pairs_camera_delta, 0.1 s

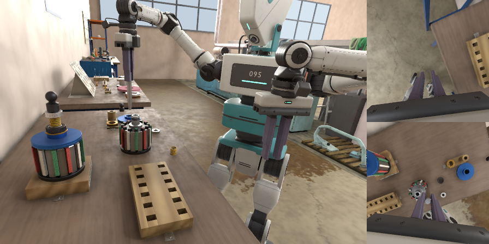R -222 -180 864, -6 94 34, 18 -33 93, 18. L 240 88 578, -6 94 33, -100 -3 -9, 22. Base. Camera 419, 6 -94 -33

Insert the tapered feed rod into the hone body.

R: position x=+24 y=+4 z=-38 rotation rx=-0.5 ry=+0.1 rz=+0.0 grip=-18 | L: position x=+0 y=+0 z=+0 rotation rx=+0.1 ry=+0.0 rz=+0.0 | base forward=+0 left=+0 turn_left=+0.0
